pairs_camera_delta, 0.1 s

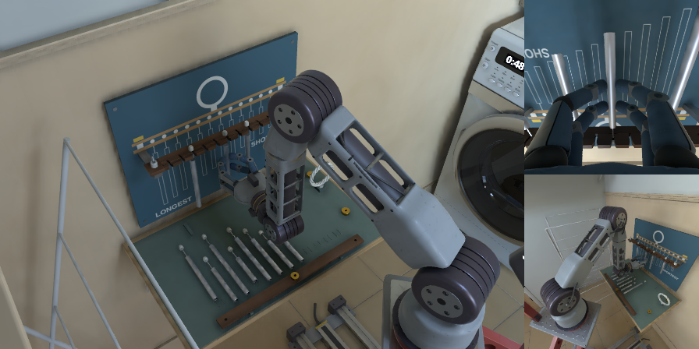R -90 -27 1361, -56 -60 57, -83 40 -39, 9, tips 19 -13 146, 18 13 146, -18 13 146, -18 -13 146. Base. Camera 1165, -1 -70 -71

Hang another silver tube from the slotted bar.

position x=+12 y=+15 z=-8 rotation rx=-1.8 ry=+0.7 rz=-1.1 grip=+1 thumb thumb_x=+0 thumb_y=+0 thumb_z=+0 index index_x=+0 index_y=+1 index_z=+0 middle middle_x=+0 middle_y=+1 middle_z=+0 ring ring_x=+0 ring_y=+0 ring_z=+0 | base forward=+0 left=+0 turn_left=+0.0
